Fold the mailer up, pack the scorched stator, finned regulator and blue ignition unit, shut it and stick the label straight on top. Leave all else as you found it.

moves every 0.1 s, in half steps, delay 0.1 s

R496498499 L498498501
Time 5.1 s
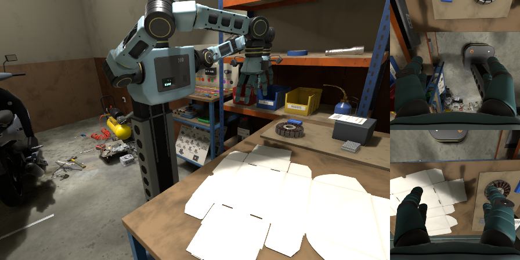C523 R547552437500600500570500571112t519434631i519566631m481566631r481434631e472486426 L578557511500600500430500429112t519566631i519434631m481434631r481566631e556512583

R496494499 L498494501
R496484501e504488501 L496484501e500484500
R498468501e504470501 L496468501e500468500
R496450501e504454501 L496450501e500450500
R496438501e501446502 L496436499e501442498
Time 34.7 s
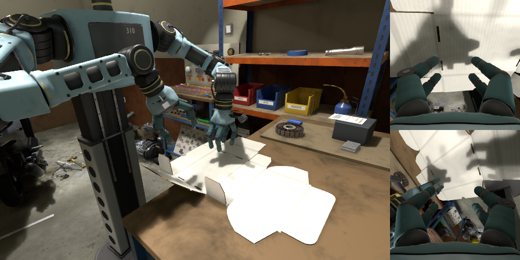C523 R483561392538589526415545471069t519457631i519542631m481542631r481458631e406521328 L518592421493600493431491428057t518537631i519464631m481464631r481536631e521533502

R542544533499572531500 L623468501475500522500
R529558523499572531500 L624476497475500522500
R518564518499572531500 L621482494475500522500
R509570513499572531500 L613502479475498522500
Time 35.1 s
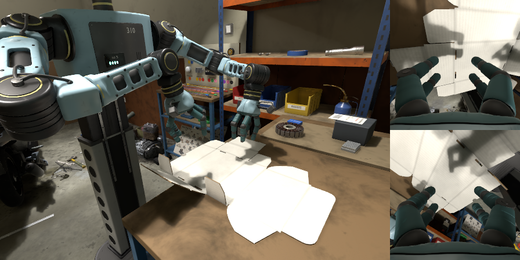C523 R491570398526596510404524514069t519457631i519542631m481543631r481457631e424526336 L541585421478595478434469431058t518537631i519463631m481463631r481537631e522529504

R505572510499572533500 L598520466477498520500
R505572506499572533500 L562524468483498514500
R503572503497568530500 L529516479
R499572502498552522500
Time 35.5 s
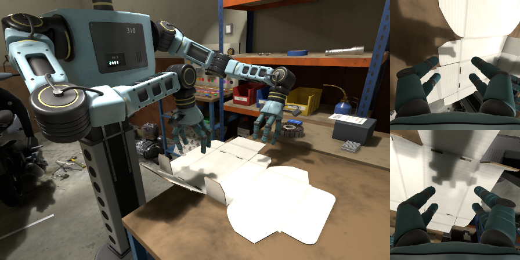C523 R493582400508600502416506553069t519457631i519542631m481543631r481457631e432532346 L556587416467588466440453436058t518537631i519463631m481463631r481537631e524530494

R497572503498532514500
R496572501
R496570499
R498556499501502498500
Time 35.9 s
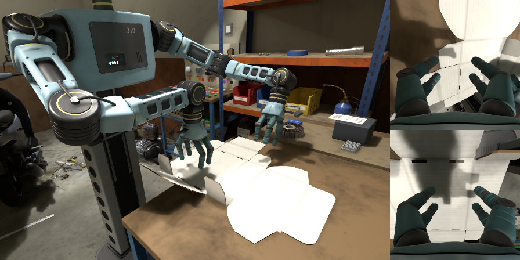C523 R493595400499600500427500569069t519457631i519542631m481543631r481457631e434537352 L556588416467588466440453436058t518537631i519463631m481463631r481537631e524530493

R498540499
R498528499
R496522501499500498500 L496498501499500498500
R494516500491500489500 L492496506491500489500
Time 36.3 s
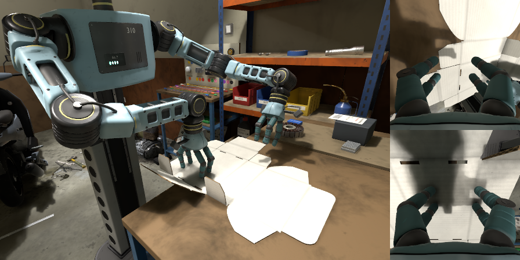C523 R493602400500600500428500569069t519457631i519542631m481543631r481457631e433539353 L556588416467588466440453436058t518537631i519463631m481463631r481537631e524530493

R493516502481500480500 L486494513481500478500
R493516504472500473500i500501501 L482492518473500471500
R493516504471500471500i500501501 L480494517471502471500
R493516502479500479500 L487522502479502479500
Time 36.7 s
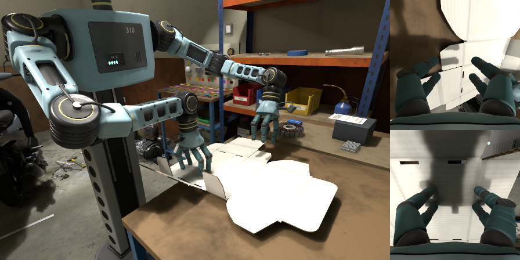C523 R492602401512599489429516568069t519457631i519542631m481543631r481457631e432539353 L554587418479587456434454441058t518537631i519463631m481463631r481537631e522531501

Ri500502501 L496550486
R499514496t500501500r500501500 L495550476
Ri500503501m500502501 L486530471
Ri500504501 L477508472
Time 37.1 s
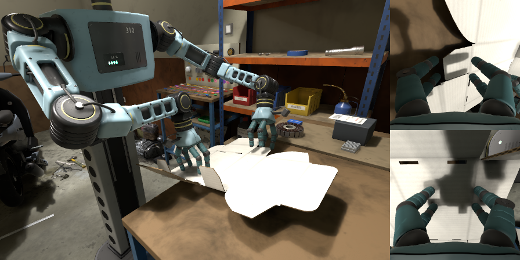C523 R492602401518597482430526567069t519456631i519542631m481542631r481456631e432540353 L553593416484585450430455445058t518537631i519463631m481463631r481537631e519533506

Rt500501500r500501500 L472500473
R499514496505500506500m500502500 L481494480505500506500
R502514494511500512500m500502500 L491490487509500511500
R502514494514498515500i500504500 L499486489514500517500i500501501
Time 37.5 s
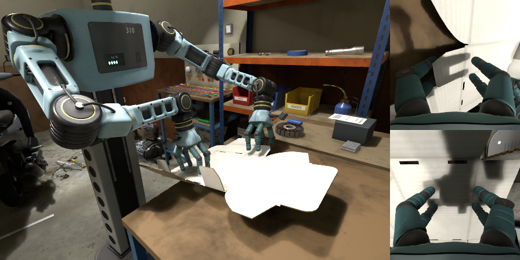C523 R492602401517597483430524567069t519457631i519542631m481542631r481457631e432540353 L550593412483586452431454444060t518537631i519461631m481462631r481537631e519534504

R502514494516498515500r500501501 L497482489516500517500i500502501m500501501
R502514494516500517500i500504500 L494480484518500518500i500503501
R502514494516500517500 L490478478518500516500
R499514496516500515500i500504500 L484476468516500515500
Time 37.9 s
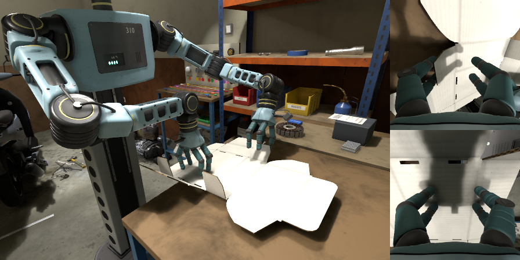C523 R493602400508599492428511569069t519457631i519543631m481543631r481457631e432539353 L549591411474588459436453440059t518537631i519462632m481462631r481537631e522533497

R499514496515500513500 L476476462513500512500i500502500
R499514498510500509500 L464476452508500509500
L455478447i500502499
L447488445
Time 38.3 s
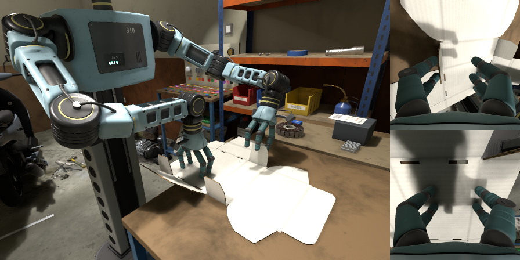C523 R493602400501600500428501569069t519458631i519543631m481544631r481458631e433539353 L545587404468588466439453436058t518537631i519463632m481462631r481537631e523532489

L447502445
L449520447m500501499
Rt499499501r500499501 L453534453
L463544462
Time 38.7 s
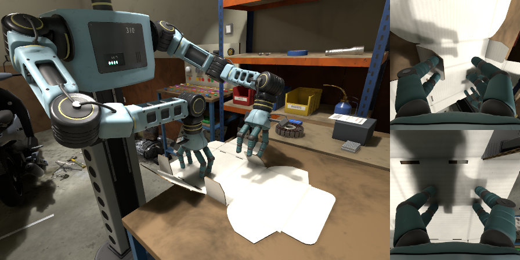C523 R493602400501600500428501569070t519458631i519543631m481544631r481458631e433539353 L536588395468588466439453436058t518537631i519463631m481462631r481537631e522534484

Rm500500501 L472544473
Rm500499500 L484534483
Rm500501500 L493514496
Ri500501500m500501500r500499500 L508472517
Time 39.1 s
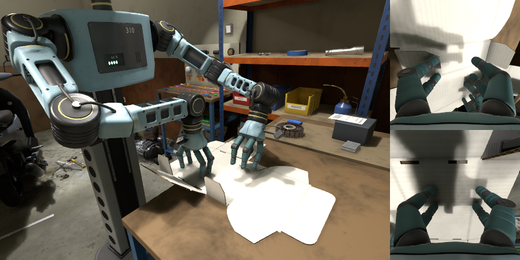C523 R493602400501600500428501569072t519457631i519545631m481543631r481457632e433539353 L532594390468588466439453436057t518537631i519464631m481463631r481537631e520536479

Ri500499500m500501500 L519432541
Rm500500501 L525412570i500499500
Ri500498500m500500501 L520418594
Rm500500501 L508440613e504478607
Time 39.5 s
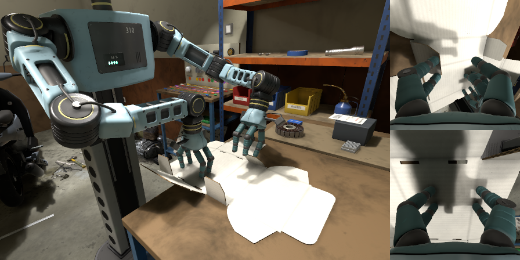C523 R493602400501600499428501569072t518457631i519545631m481543631r481457631e433539353 L535584398468588465439453436057t518537631i519464631m481463631r481537631e522534485

Ri500498500m500499500 L493464623
Rm500500499 L473492628
Rt500499500m500500499 L460512628
Rm500500501 L453524626
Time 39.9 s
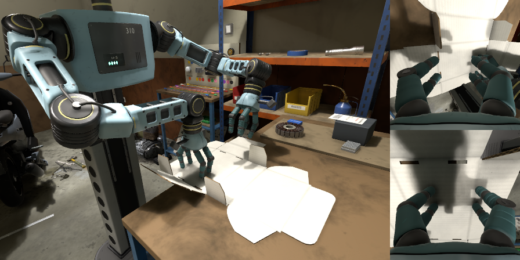C523 R493602400501600499428501569071t518457631i519544631m481543631r481457631e433539353 L533579418469588465439453436057t518537631i519464631m481463631r481537631e522530505

Rm500500501r500499500 L451528625
L449532623
Ri500498501 L447540618
L445562601
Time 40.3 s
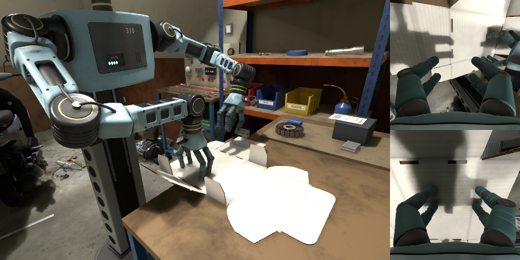C523 R493602400501600500428501569071t519457631i519544631m481543631r481457631e433539353 L525584439469588465439453436057t518537631i519464631m481463631r481537631e516521526

L448576578
Ri500498500r500500499 L463562549
Rt499500500m500501500 L479534523
hold
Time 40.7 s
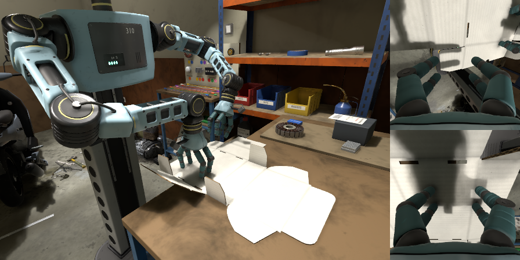C523 R493602400500600500428501569071t519456631i519544631m481543631r481456631e433539353 L517594452468588465439453436057t518537631i519464631m481463631r481537631e511512534

Rr500500501
hold
Ri500497500
Rt500501500
Rr500501500
L502502499
Rt500501501i500496501 L503502497
